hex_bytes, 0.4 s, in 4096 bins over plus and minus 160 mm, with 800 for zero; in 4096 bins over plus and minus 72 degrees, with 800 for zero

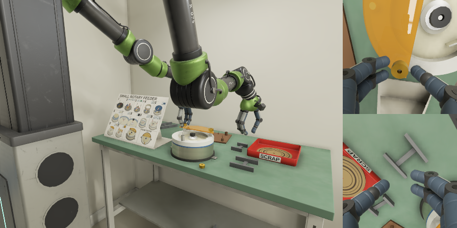R 332 250 848, 1 100 0, -95 0 -32, 30, tips 0 -24 145, 12 24 147, -12 23 147. L 68 272 1067, 2 100 6, -55 6 -84, 31, tips 0 25 146, 12 -23 146, -12 -23 147. Base. Camera 409, 0 20 98, 100 1 0

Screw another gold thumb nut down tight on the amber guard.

800800800800800800C338008008008008008008008008008077FF7FA7F97B52C1C19800800800800800800800800800800800800
